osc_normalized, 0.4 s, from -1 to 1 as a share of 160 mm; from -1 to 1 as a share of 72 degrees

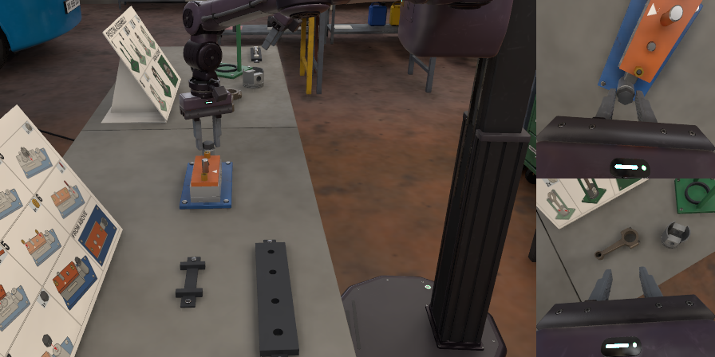R 463 -370 200, 51 -19 -84, -34 -94 0, 45. L 580 112 77, -1 0 -100, 89 46 0, 32. Base. Camera 369 1248 576, 5 -89 -46, -100 -6 0

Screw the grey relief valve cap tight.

[0.000, 0.000, 0.000, 0.000, 0.000, 0.000, 0.19, 0.003, -0.001, 0.001, 0.001, 0.001, -0.040, 1.00, 0.000, 0.000, 0.000]
